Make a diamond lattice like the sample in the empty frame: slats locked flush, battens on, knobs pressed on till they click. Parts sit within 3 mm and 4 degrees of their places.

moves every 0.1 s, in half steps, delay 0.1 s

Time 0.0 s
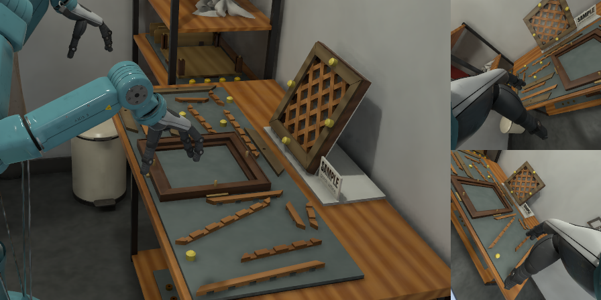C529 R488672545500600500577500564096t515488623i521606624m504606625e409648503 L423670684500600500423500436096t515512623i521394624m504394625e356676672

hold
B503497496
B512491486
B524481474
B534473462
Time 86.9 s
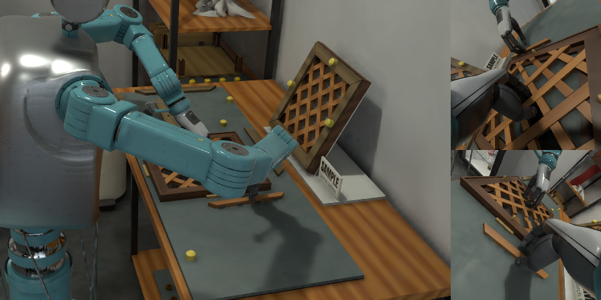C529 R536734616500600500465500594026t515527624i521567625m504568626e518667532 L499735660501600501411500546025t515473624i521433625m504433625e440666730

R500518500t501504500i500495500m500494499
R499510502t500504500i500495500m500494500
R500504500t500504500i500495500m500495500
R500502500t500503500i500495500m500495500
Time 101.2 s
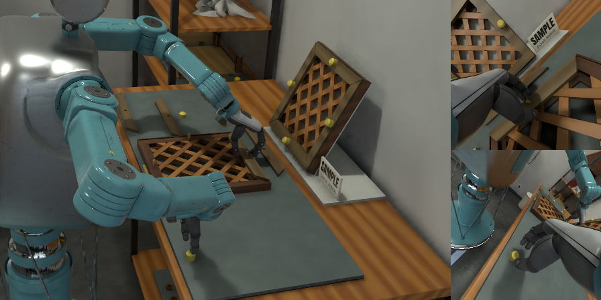C529 R502729555500600500477500597032t516523624i524570625m506570625e468653484 L536732667501600500404500472037t515480624i521428625m504429625e460666711

Lm500498500
Li500499500m500501500
hold
hold
L500476500
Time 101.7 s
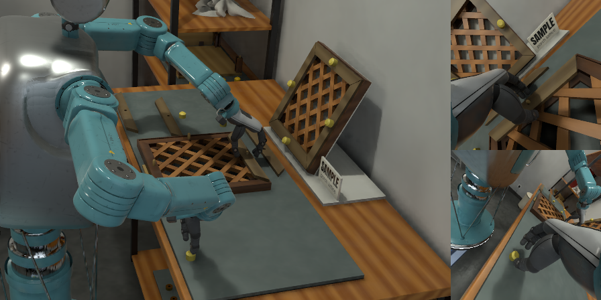C529 R502729555500600500477500597032t516523624i524570625m506570625e468653484 L536732667500600500404500472040t515480624i521426625m504425625e460666711

L504454506t500501500
L526456533500498500500e500470504
L550472562e504478500
L567490581500496500500
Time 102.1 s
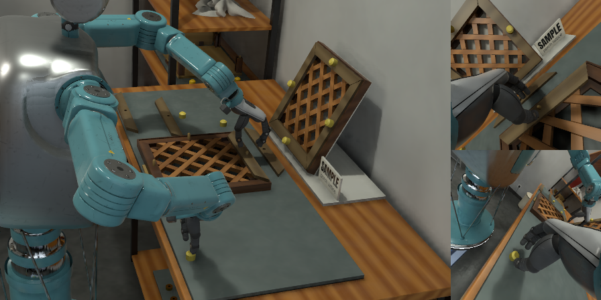C529 R502729555500600500477500597032t516523624i524570625m506570625e468653484 L541724674500600500404500471040t515481624i521426625m504425625e460661712

L568506584500496500500
L545524555
L518534522
L503528504
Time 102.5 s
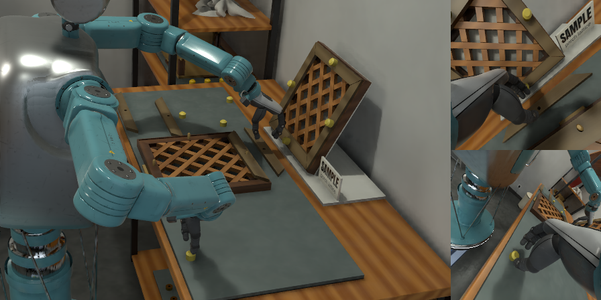C529 R502729555500600500477500597032t516523624i524570625m506570625e468653484 L551727686500600500405500469040t515481624i521426625m504425625e462663709

L500516500
hold
L500502500
hold
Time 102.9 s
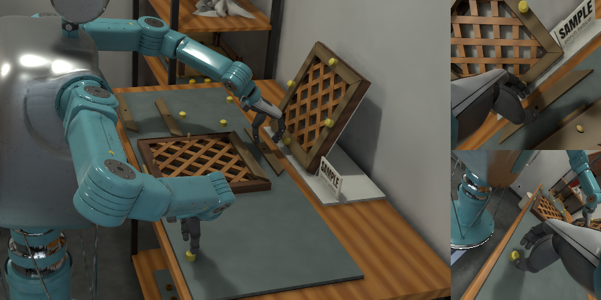C529 R502729555500600500477500597032t516523624i524570625m506570625e468653484 L551730686500600500405500469040t515481624i521426625m504425625e462666708

hold
L500516500
L500530500
L501532498
L500526500t500497500i500503500m500503500
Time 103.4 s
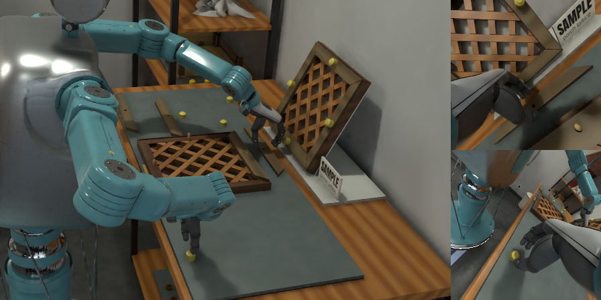C529 R502729555500600500477500597032t516523624i524570625m506570625e468653484 L551734686500600500405500469040t515481624i521426625m504425625e462668708

L498518499t500495500i500505500m500505500
L500510500i500505500m500505500
L500504500t500496500i500505500m500505500
L500502500t500496500i500505500m500505500
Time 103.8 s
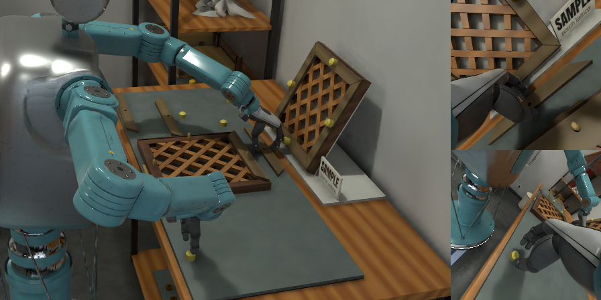C529 R502729555500600500477500597032t516523624i524570625m506570625e468653484 L551737686500600500405500469031t515477624i521431625m504430625e462670707

Li500505500m500505500
Lt500498499i500502499m500501499
Lt501492499i500504499m500501499
Lt501487497i500506498m500503498
Lt501487497i499507498
Lt501487497i499509498m500505499
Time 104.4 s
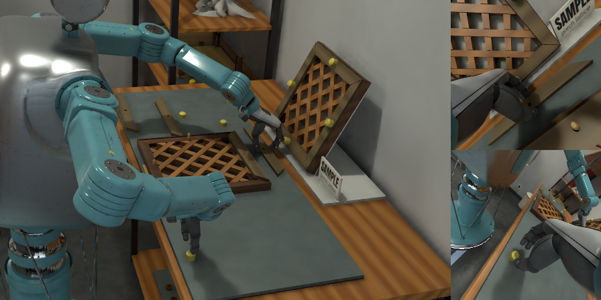C529 R502729555500600500477500597032t516523624i524570625m506570625e468653484 L551737686500600500405500469027t515475624i521433625m504433625e462670707

L500496500
L500478500e503480504
L500456500
L496440500500504500500
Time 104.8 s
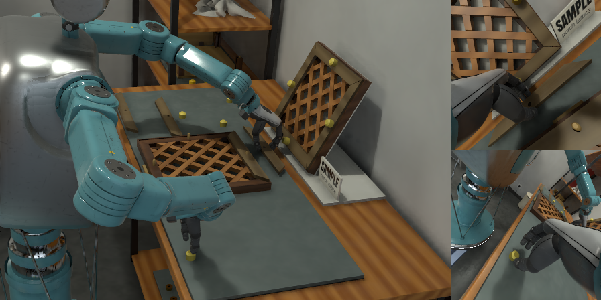C529 R502729555500600500477500597032t516523624i524570625m506570625e468653484 L551734686500600500405500469026t515475624i521433625m504433626e462669707

L487440500499510502500
L459458502499532502500
L429476504500556500500
L413490505500568500500e426484580
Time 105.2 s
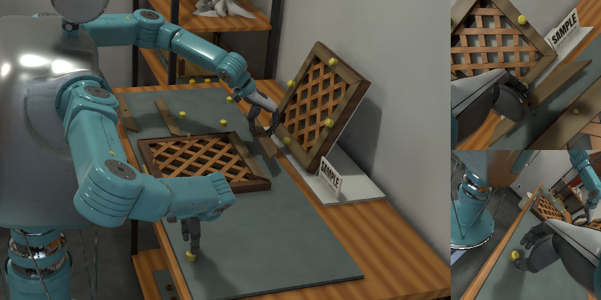C529 R502729555500600500477500597032t516523624i524570625m506570625e468653484 L545724686500600500401500485026t515475624i521433625m504433626e458662714

L411496504500570500500e428486567
L411500504499570502500e431492556
L411500504499570502500
L411500504499570502500
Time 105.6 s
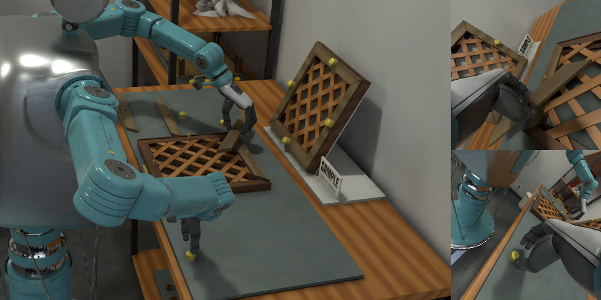C529 R502729555500600500477500597032t516523624i524570625m506570625e468653484 L526723687500600501406500535026t515475624i521433625m504433626e443660729

L410502503499570502500
L410502503499572502500
L413502505499570502500
L423500503497562501500
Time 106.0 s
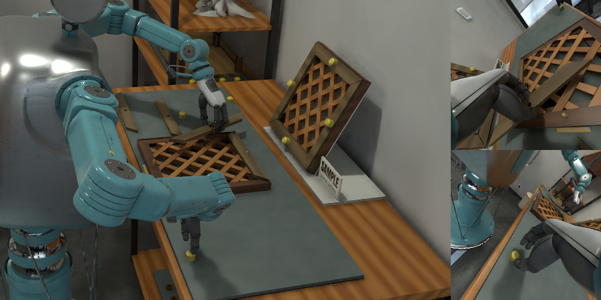C529 R502729555500600500477500597032t516523624i524570625m506570625e468653484 L507723688501600501436500577026t515475624i521433625m504433626e430662736

L435502502499554502500
L453506502499540502500
L468512502499524502500e492500503
L484514501499512502500
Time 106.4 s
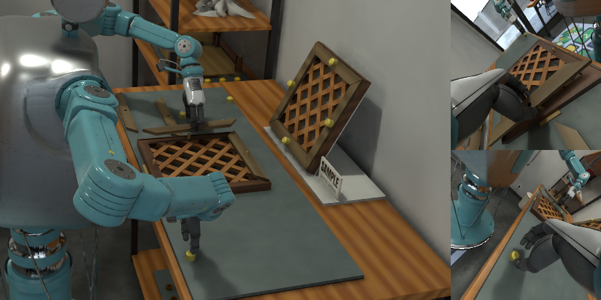C529 R502729555500600500477500597032t516523624i524570625m506570625e468653484 L495724688501600500466500594026t515475624i521433625m504433626e424664738

L496516500
L500514500t500487497m500505498
hold
L500502500
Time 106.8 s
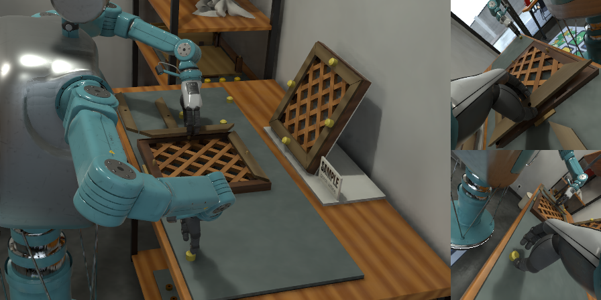C529 R502729555500600500477500597032t516523624i524570625m506570625e468653484 L493727688500600500469500595026t515475624i521433625m504433625e424665738

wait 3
L500502500
L503504499500502500500
L503506499
L500508500
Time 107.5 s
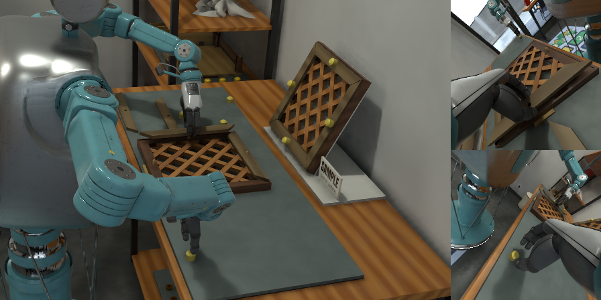C529 R502729555500600500477500597032t516523624i524570625m506570625e468653484 L494727688500600500469500595026t515475624i521434625m504433625e425665738

L497508501
L499508502
L500504500
hold
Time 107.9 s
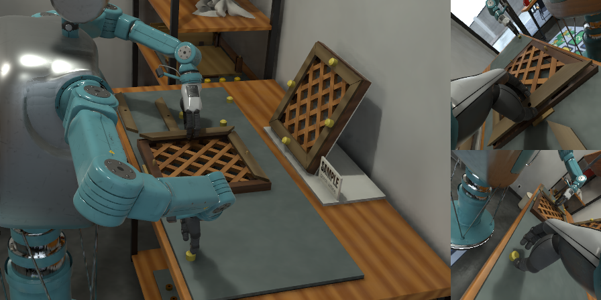C529 R502729555500600500477500597032t516523624i524570625m506570625e468653484 L493729688500600500470500595026t515475624i521434625m504433625e425666737

hold
hold
L500506500501496498500
L500512500501494498500
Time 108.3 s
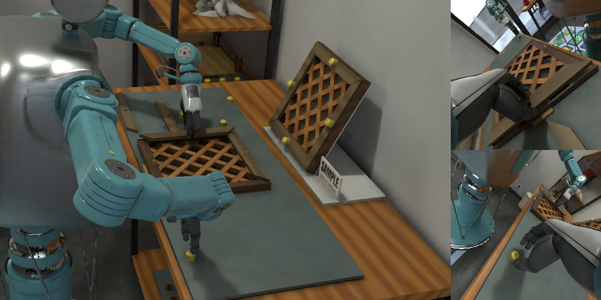C529 R502729555500600500477500597032t516523624i524570625m506570625e468653484 L494729688500600500470500595026t515475624i521434625m504433625e425666737

L500514500
L500512500
L501508498500504500500
L500504500500506500500
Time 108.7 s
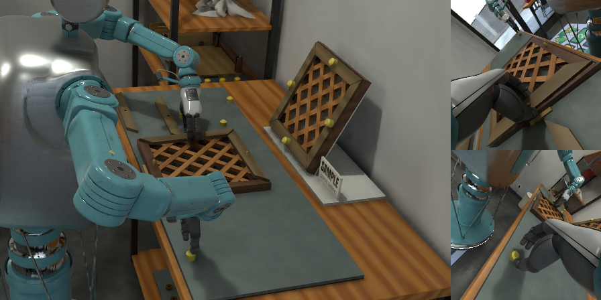C529 R502729555500600500477500597032t516523624i524570625m506570625e468653484 L494732688501600500468500595026t515475624i521434625m504433625e424667737

L500502500500506500500
L500502500500506500500
hold
L500502500499498502500t499490498i500506498m500503499
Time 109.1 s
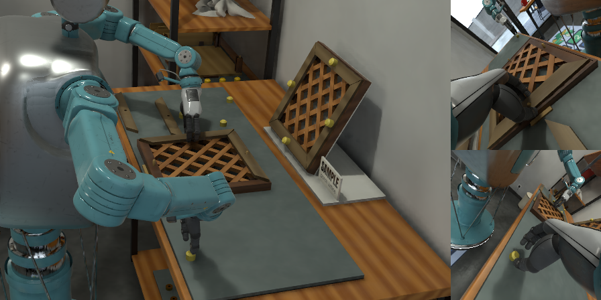C529 R502729555500600500477500597032t516523624i524570625m506570625e468653484 L494732688501600500472500596026t515475624i521433625m504434625e425667737

Lt500497500i500502500m500501500
Lt500501500i500499500m500499500
Lt500501500i500499500m500499500
Lt500502500i500498500m500498500
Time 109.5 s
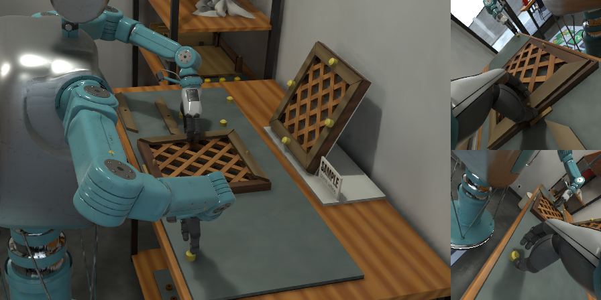C529 R502729555500600500477500597032t516523624i524570625m506570625e468653484 L494732688500600500471500596029t515476624i521432626m504432625e425667737

Lt500502500i500498500m500497500
Lt500505500i500494500m500494500
Lt500506500
Lt500505500
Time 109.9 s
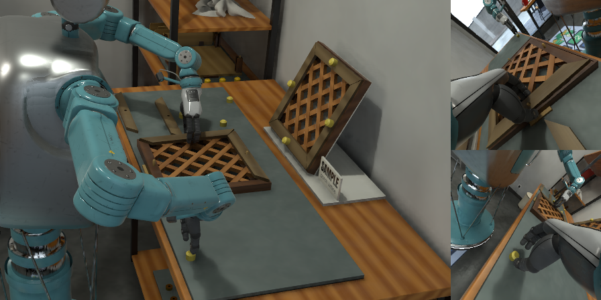C529 R502729555500600500477500597032t516523624i524570625m506570625e468653484 L494732688500600500471500596037t515480624i521428626m504428625e425668737

Lt500501500
Lt500499500
Lt500498500
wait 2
L538498514500498500500
L575496525500496500500
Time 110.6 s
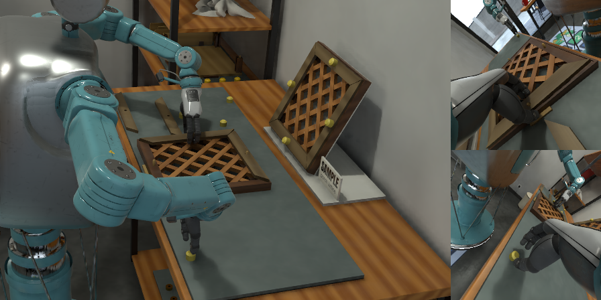C529 R502729555500600500477500597032t516523624i524570625m506570625e468653484 L494732688500600500471500596040t515481624i521426626m504426625e425668737

L590498526e569502467
L583500520
L566498514
L546500507
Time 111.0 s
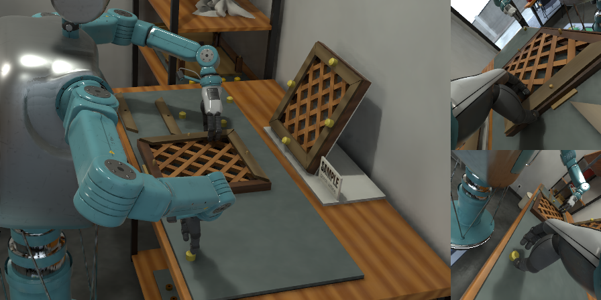C529 R502729555500600500477500597032t516523624i524570625m506570625e468653484 L510732693500600499469501595040t515481624i521426626m504426625e438669730

L525500503
L513500502
L505490503
L501482503
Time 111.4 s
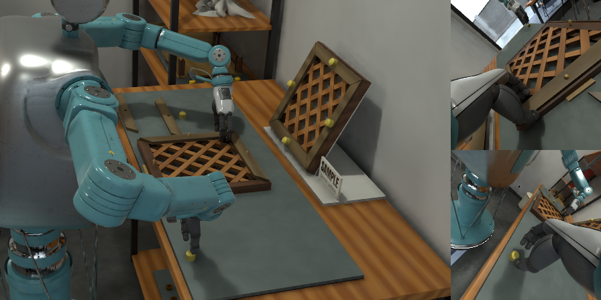C529 R502729555500600500477500597032t516523624i524570625m506570625e468653484 L517731694500600500469500595040t515481624i521426626m504426625e444669726

L499484502
L499490502
hold
hold
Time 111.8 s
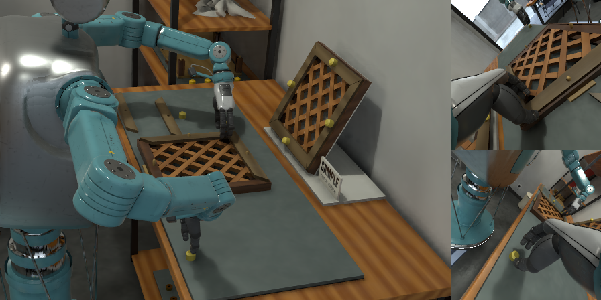C529 R502729555500600500477500597032t516523624i524570625m506570625e468653484 L517729695500600500469500595040t515481624i521426626m504426625e444668727

hold
L497480501500498500500
L491462505500490500500m500499500
L473470520502466501500e448472539
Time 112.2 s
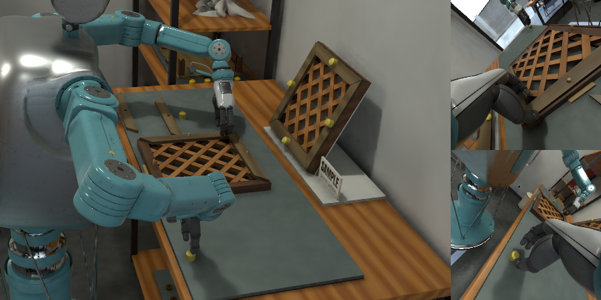C529 R502729555500600500477500597032t516523624i524570625m506570625e468653484 L517726695500600500467500595040t515481624i521426626m504426625e443668727

L453490533502444501500e412474553
L441500538500434500500e397476552
L440500538498432499500
L441500536498430499500
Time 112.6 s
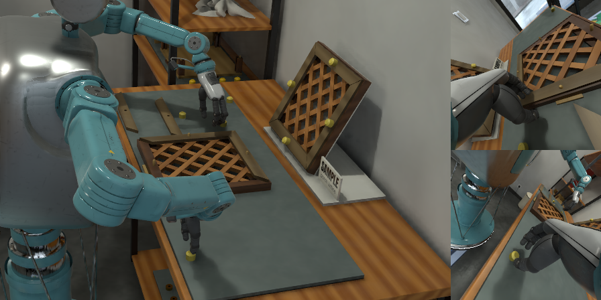C529 R502729555500600500477500597032t516523624i524570625m506570625e468653484 L507723702500600501433499574041t515481624i521426626m504425625e428662737

L441500536497430501500
L440500533497432501500
L441500534500432500500
L442500537500430500500
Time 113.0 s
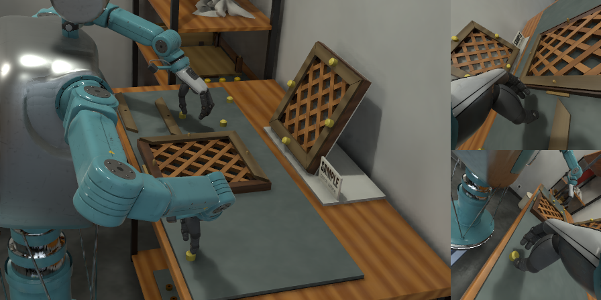C529 R502729555500600500477500597032t516523624i524570625m506570625e468653484 L494723709500600500405500532041t515481624i521426626m504425625e408659742

L441500538500430500500
L441506538500430500500
L448512535500436500500
L467524522500458500500
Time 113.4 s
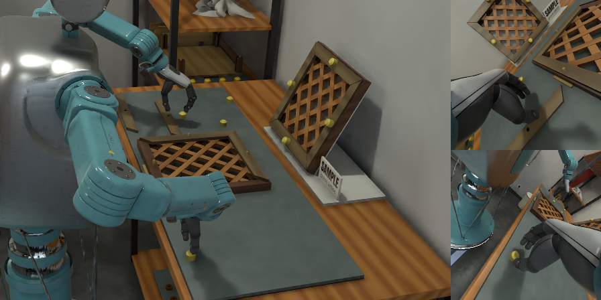C529 R502729555500600500477500597032t516523624i524570625m506570625e468653484 L481724717500600500402500482041t515481624i521426626m504425625e393659742

L487534509500482500500
L497528501
L500516500
hold
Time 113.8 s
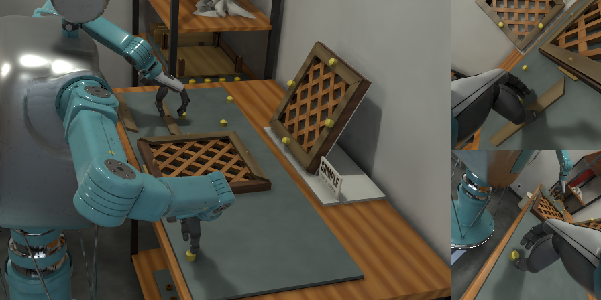C529 R502729555500600500477500597032t516523624i524570625m506570625e468653484 L478729719500600500405500469041t515481624i521426626m504425625e391661742

hold
hold
L500514500
L500530500
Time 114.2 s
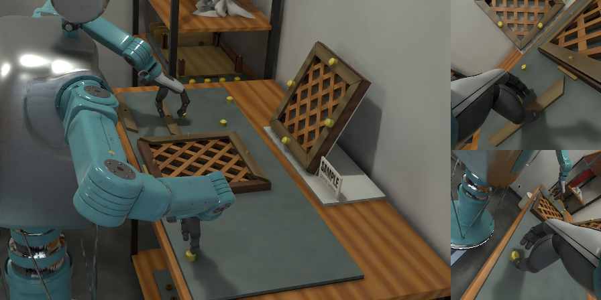C529 R502729555500600500477500597032t516523624i524570625m506570625e468653484 L478730719500600500405500469041t515481624i521426626m504425625e391661742

L500534500
L500526500t500497500i500504500m501503500e511500501
L498518499t500495500i500506500m501505500e509500500
L500510500t500495500i500506500m500505500
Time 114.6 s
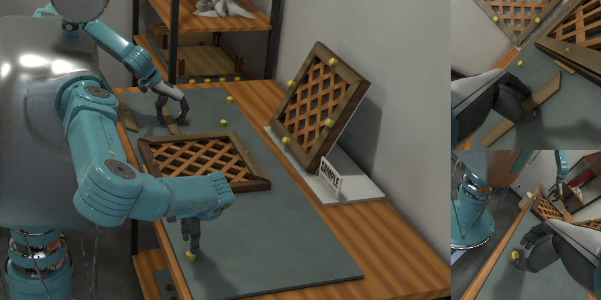C529 R502729555500600500477500597032t516523624i524570625m506570625e468653484 L478736719500600500405500469037t515480624i521428626m504427625e393662742

Lt500495500i500506500m500505500
Lt500496500i500506500m500505500
Lt500495500i500502500m500505500
Lt500498499i500503499m500501499
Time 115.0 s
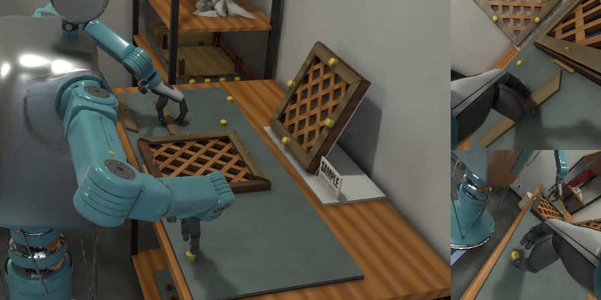C529 R502729555500600500477500597032t516523624i524570625m506570625e468653484 L478737719500600500405501469028t515476625i521433626m504433626e393663742

Lt500493498i500506498m500501499
Lt501488497i500509497m500503498
Lt501485497i500510498m500504499
Li500509498
L500496500
L500478500
L503456499
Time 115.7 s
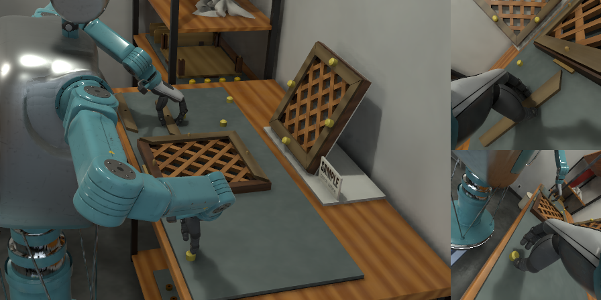C529 R502729555500600500477500597032t516523624i524570625m506570625e468653484 L478737719500600500405500469026t515475624i521434626m504433625e393662742

L502444496500502500500
L504442487500506500500
L514456449500524500500
L523474411499542502500
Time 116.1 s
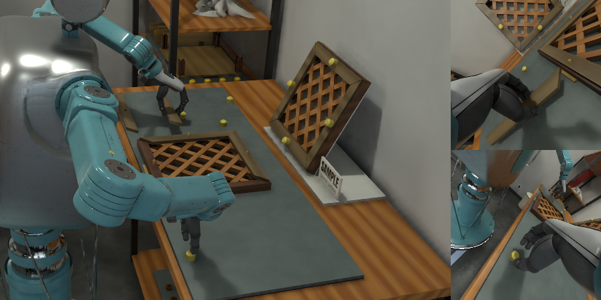C529 R502729555500600500477500597032t516523624i524570625m506570625e468653484 L479726718500600500404501471026t515475624i521434626m504433625e391660742

L530490388499552502500e567498504
L532498378500556500500
L531500375500558500500
L531500377500558500500
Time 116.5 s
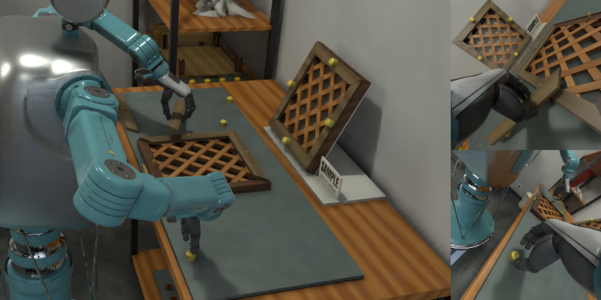C529 R502729555500600500477500597032t516523624i524570625m506570625e468653484 L485723696500600500400500506026t515475624i521434626m504433625e404660742

L532498378498558499500e602500478
L531500377498556499500e607496467
L531500377500556500500e609494457
L531500377500558500500e608494446
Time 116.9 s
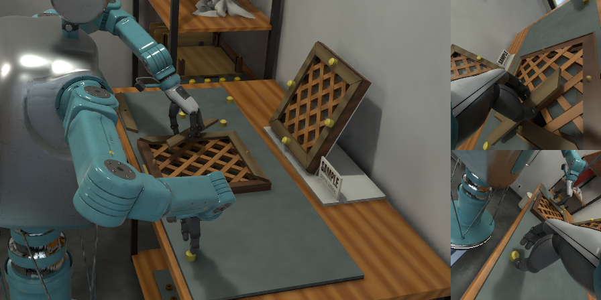C529 R502729555500600500476500597032t516523624i524570625m506570625e468653484 L491723669500600500412500547026t515475624i521434626m504433625e426660738

L532498378498558499500e605492435
L532498378498556499500
L530500383498554499500
L527498393498550499500
